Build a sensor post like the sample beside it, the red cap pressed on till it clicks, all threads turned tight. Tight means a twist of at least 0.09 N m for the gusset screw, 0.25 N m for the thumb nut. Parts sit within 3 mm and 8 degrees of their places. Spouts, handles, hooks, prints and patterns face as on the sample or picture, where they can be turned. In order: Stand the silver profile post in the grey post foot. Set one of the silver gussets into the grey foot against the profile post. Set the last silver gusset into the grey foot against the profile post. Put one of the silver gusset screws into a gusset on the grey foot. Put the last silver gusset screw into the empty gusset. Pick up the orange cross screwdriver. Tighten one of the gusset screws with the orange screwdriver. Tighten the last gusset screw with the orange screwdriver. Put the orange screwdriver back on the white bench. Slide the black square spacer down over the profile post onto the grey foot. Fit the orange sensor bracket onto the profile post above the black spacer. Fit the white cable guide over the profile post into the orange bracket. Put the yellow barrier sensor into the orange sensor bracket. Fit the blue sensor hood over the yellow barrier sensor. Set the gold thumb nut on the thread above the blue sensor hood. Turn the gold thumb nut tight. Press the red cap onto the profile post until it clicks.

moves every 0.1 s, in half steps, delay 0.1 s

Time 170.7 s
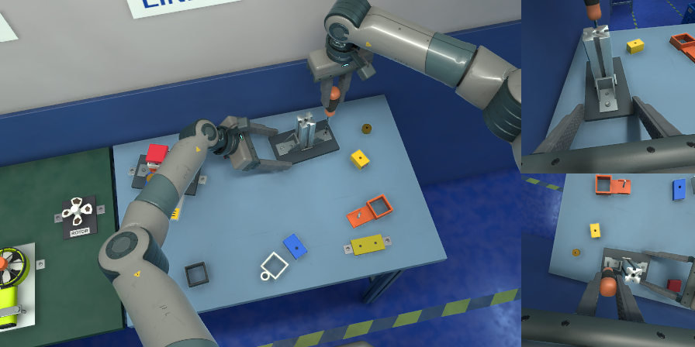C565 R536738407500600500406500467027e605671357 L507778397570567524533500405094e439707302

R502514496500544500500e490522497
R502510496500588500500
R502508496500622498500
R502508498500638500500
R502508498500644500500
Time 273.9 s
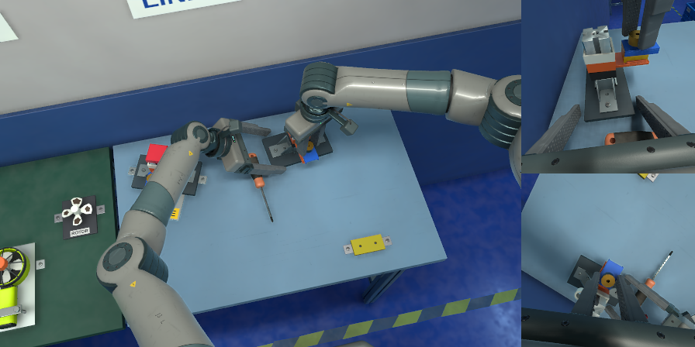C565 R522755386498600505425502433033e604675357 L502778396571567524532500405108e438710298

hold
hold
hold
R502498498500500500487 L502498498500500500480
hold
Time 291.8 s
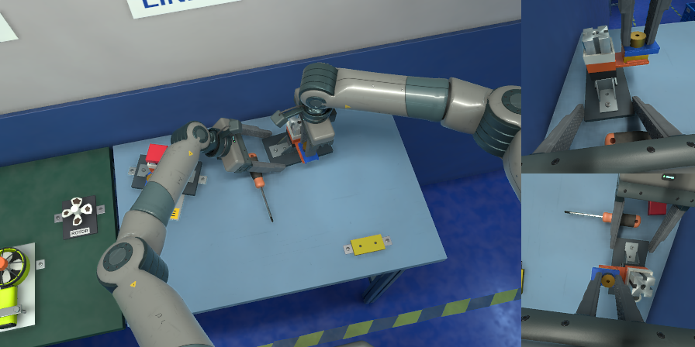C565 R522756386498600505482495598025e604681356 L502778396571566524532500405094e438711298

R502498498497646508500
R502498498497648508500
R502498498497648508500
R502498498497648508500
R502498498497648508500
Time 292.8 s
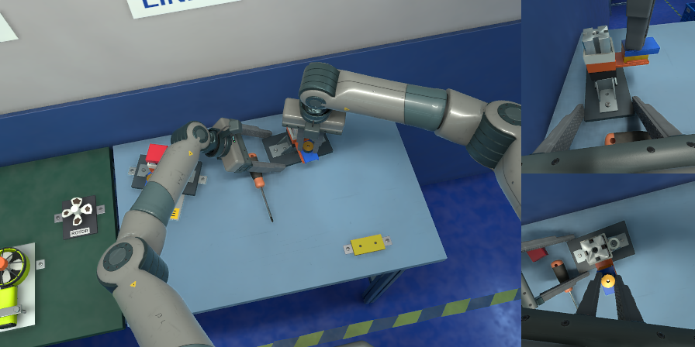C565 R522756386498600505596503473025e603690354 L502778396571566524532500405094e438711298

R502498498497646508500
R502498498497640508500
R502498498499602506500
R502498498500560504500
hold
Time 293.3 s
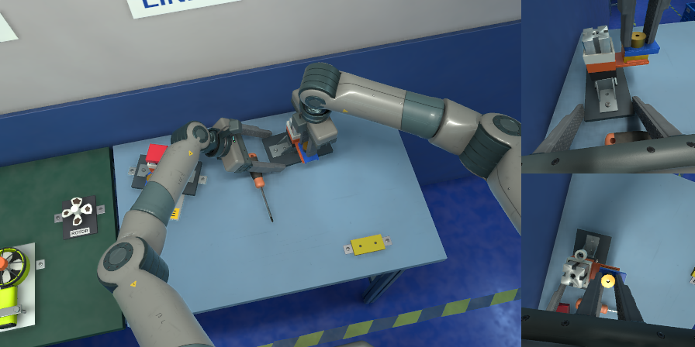C565 R522756386498600505533505406025e602696352 L502778396571566524532500405094e438710298

R502498498500508500500
hold
hold
R502498498500500500510
R502498498500500500508
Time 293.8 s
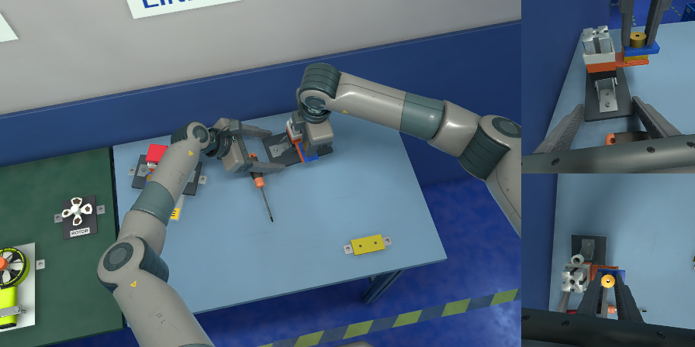C565 R522756386498600505523506403025e602697351 L502778396571566524532500405094e438710298

hold
hold
R500498498500492500500
R500498498502454498500
R500498498502412496500
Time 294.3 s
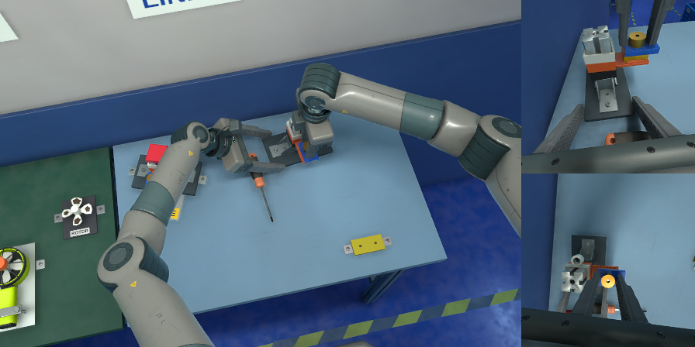C565 R522756386498600505524505403033e602697351 L502778396571566524532500405094e438710298

R502498498503378494500
R502498498503362492500
R504498498503356492500
R502496498503354492500
R504498498503352492500
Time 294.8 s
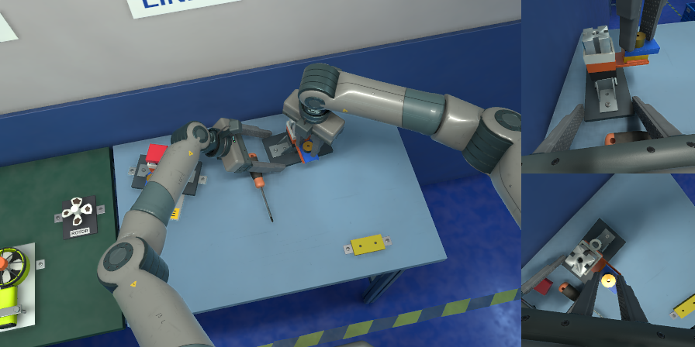C565 R521756386498600505584504446033e603692353 L502778396571566524532500405094e438710298

R502498498503352492500
R502498498503352492500
R502498498503352494500
R502496498503352494500
R502496498503352494500
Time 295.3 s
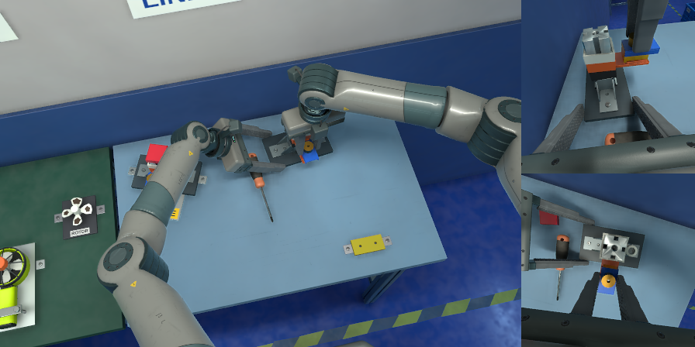C565 R521756386498600505590499543033e603686355 L502778396571566524532500405094e438710298

R502496498503354492500
R502498498503354492500
R502498498503354492500
R502498496503352492500
R502496498503352492500
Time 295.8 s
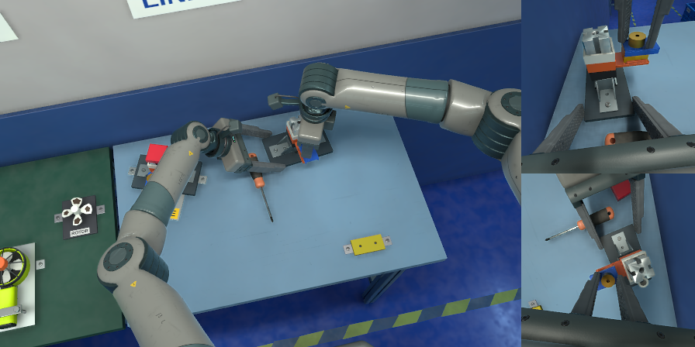C565 R522756386498600505512495599033e604682356 L502778396571566524532500405094e438710298

R502498498503352492500
R502498498503352492500
R502498498503352492500
R502496498503352494500
R502496498503352492500
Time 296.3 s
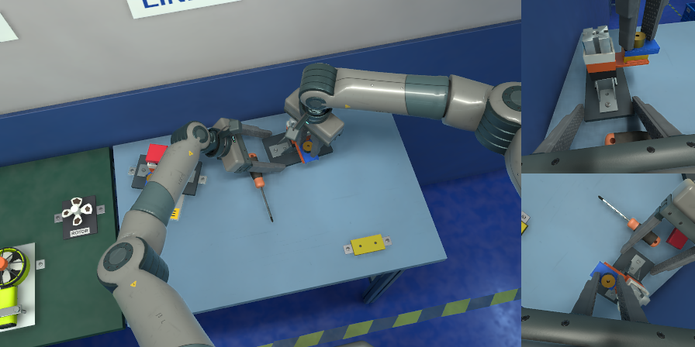C565 R522756386498600505422495562033e603678356 L502778396571566524532500405094e438710298

R502498498503354492500
R500498498503354492500
R500498498503354492500
R502498498503360492500
R502498498503396494500
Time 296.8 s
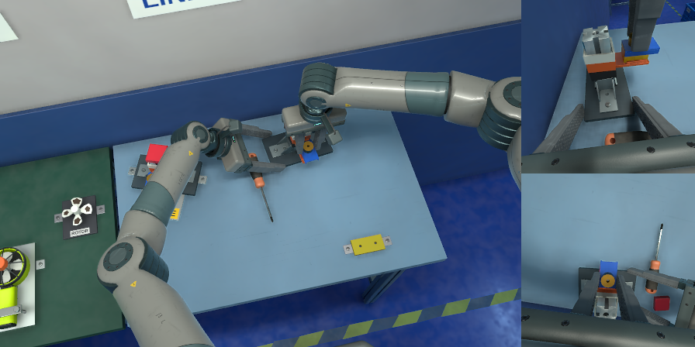C565 R521756386498600505406500466033e603676357 L502778396571566524532500405094e438710298

hold
hold
hold
hold
hold
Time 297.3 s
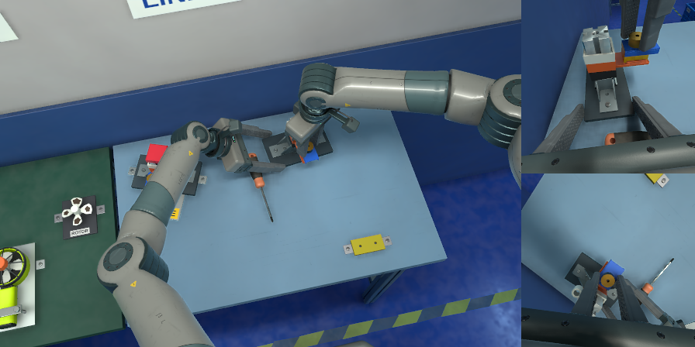C565 R521756386498600505430503428033e603674357 L502778396571566524532500405094e438710298

R502498498500500500487
hold
hold
hold
R502498498500508502500
R502498498500544504500
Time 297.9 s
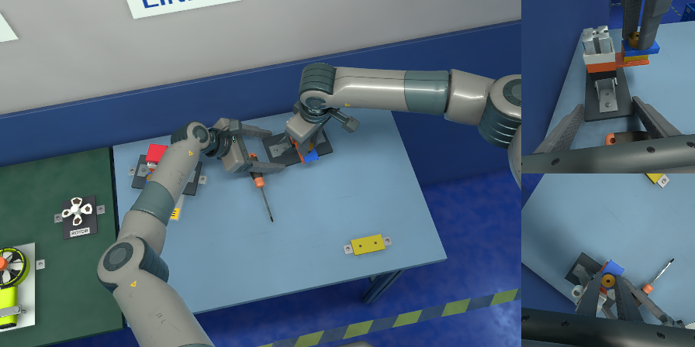C565 R521756386498600505430503428025e603674357 L502778396571566524532500405094e438710298

R502498498499588506500
R502498498497622508500
R502498498497640508500
R502498498497646508500
R502498498497646508500
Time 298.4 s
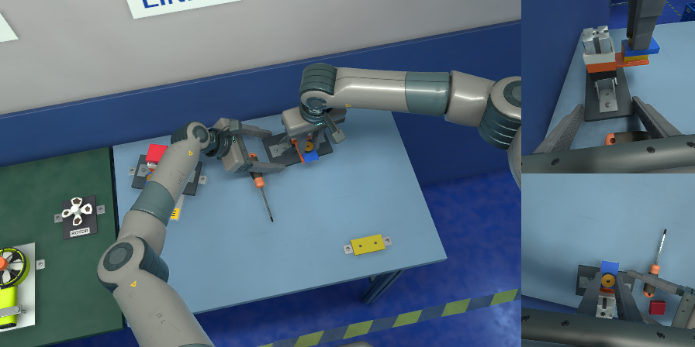C565 R521756386498600505403499476025e603676357 L502778396571566524532500405094e438710298

R502498498497646508500
R502498498497648510500
R502498498497648510500
R502498498497648508500
R502498498497648508500
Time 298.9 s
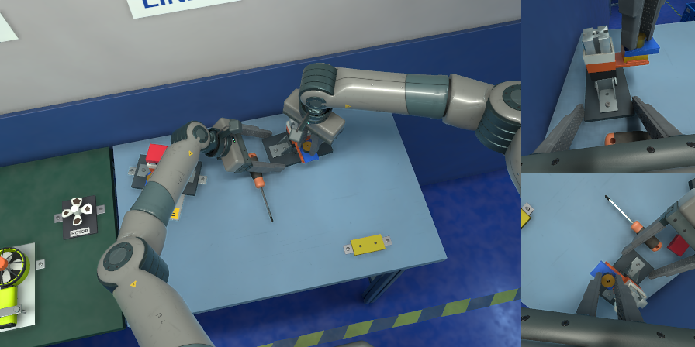C565 R521756386498600505429495570025e604678356 L502778396571566524532500405094e438710298

R502498498497648508500
R502498498497648508500
R502498498497648508500
R502498498497648508500e495530493
R502498498497642508500
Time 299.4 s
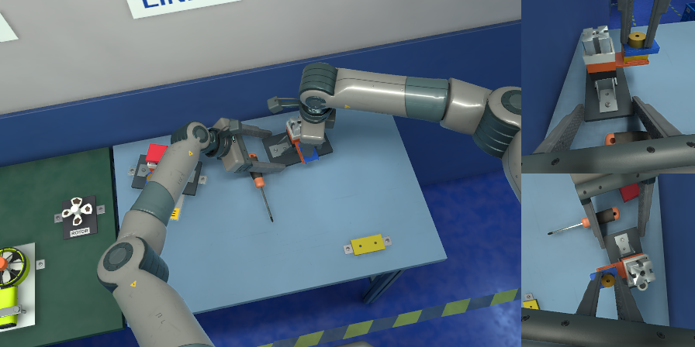C565 R522756386498600505522496597025e604682356 L502778396571566524532500405094e438710298

R502498498499616508500
R502498498499588506500
R502498498500566504500
R502498498500556502500
R502498498500550502500
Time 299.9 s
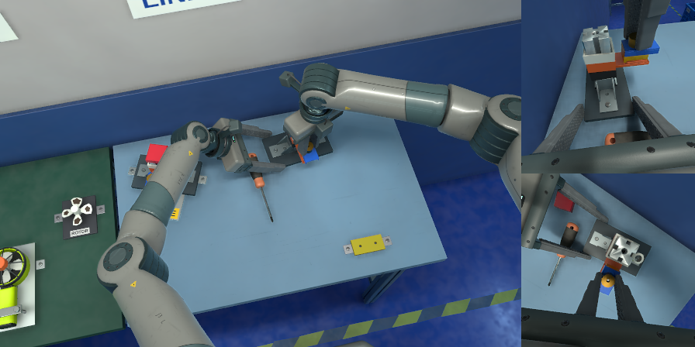C565 R522756386498600505584499555025e604686355 L502778396571566524532500405094e438711298

R502498498500548502500
R502498498500548504500
R502498498500550504500
R502498498498550504500
R502498498498550502500
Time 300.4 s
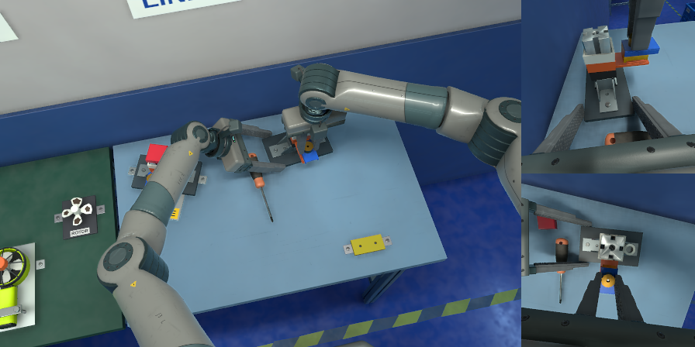C565 R521756386498600506597501524025e604687354 L502778396571566524532500405094e438711298

R502498498500490500500
R502498498502476498500
hold
hold
hold
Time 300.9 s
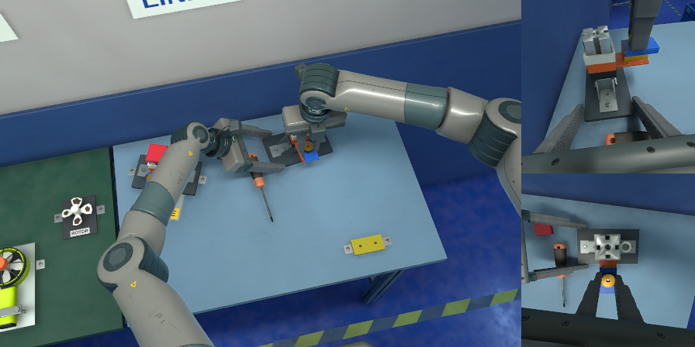C565 R522756386498600505598501519025e604688354 L502778396571566524532500405094e438711298

R502498498500514502490
R502498498500528502500
R502498498500528502500
R502498498500520502500
hold
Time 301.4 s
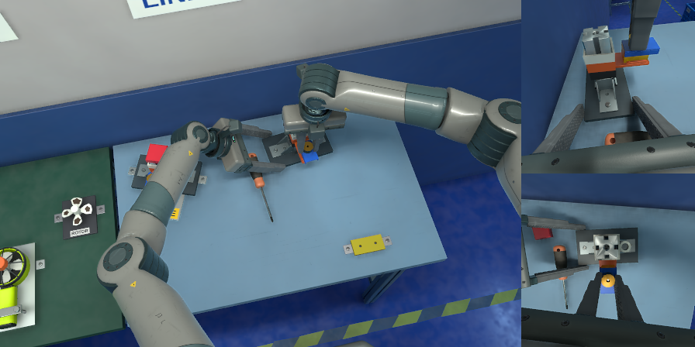C565 R521756386498600505599502511025e604688354 L502778396571566524532500405094e438711298

hold
hold
hold
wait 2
R504498498500516500500
R504498498500528502500
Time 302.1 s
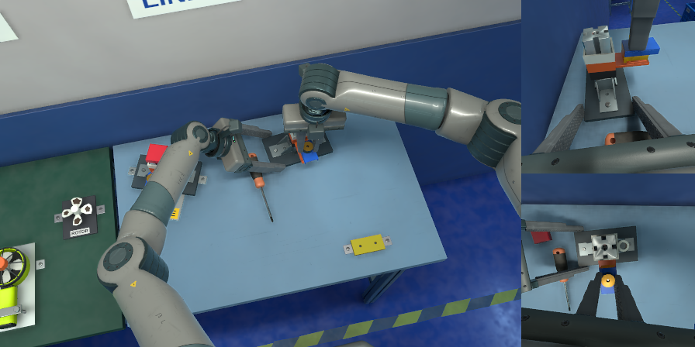C565 R521756386498600505600502507025e604688354 L502778396571566524532500405094e438711298

R504498498500528502500
hold
hold
hold
hold
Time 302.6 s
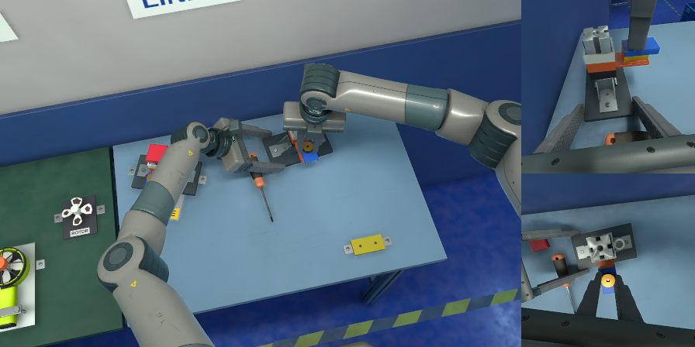C565 R521756386497600506600503495025e604689354 L502778396571566524532500405094e438711298

R502498498500498500500
R500498498500494498500
hold
hold
hold
hold
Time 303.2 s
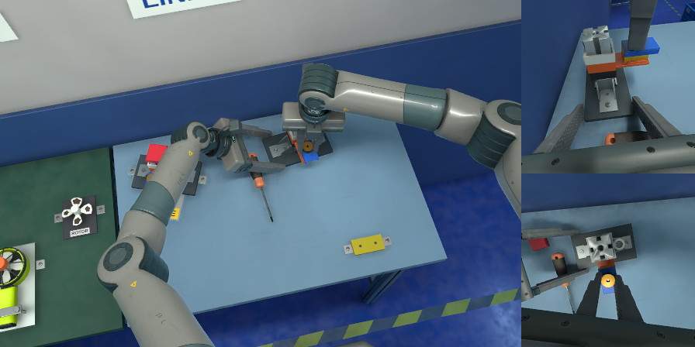C565 R521756386498600506600502497025e603689354 L502778396571566524532500405094e438711298

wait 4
R498498498
hold
hold
R500498496500498502510 L502498498500500500510
R500498496500498502509
hold
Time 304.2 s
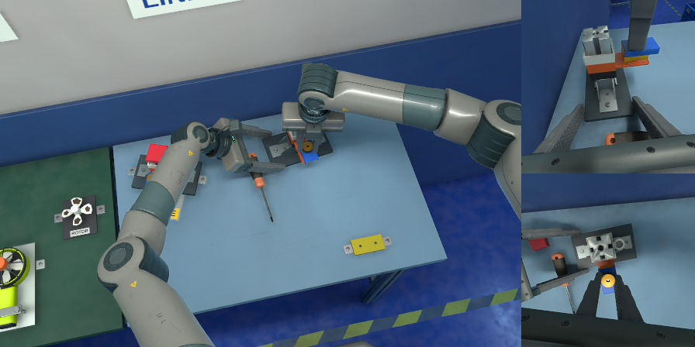C565 R521756386498600506600502497030e603689354 L502778396571567524532500405103e438711298

R502498498
hold
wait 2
R502498498500500500527 L500480496
R502494498 L492460495500498500500
R502480498 L461442488500492502500
